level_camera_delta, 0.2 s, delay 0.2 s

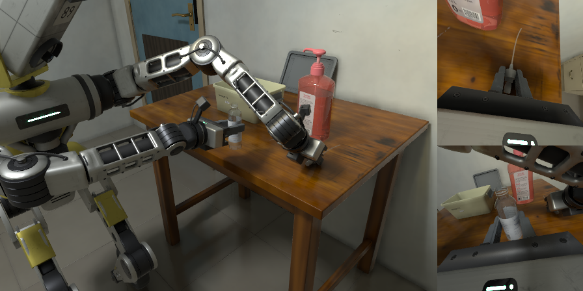R 24 366 786, 73 17 66, 67 -1 -74, 35. L 243 466 762, 53 71 47, 67 0 -74, 22. Camera 482, -2 48 88, 100 5 0

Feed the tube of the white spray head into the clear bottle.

R500500500500500500465 L492472499497499502478
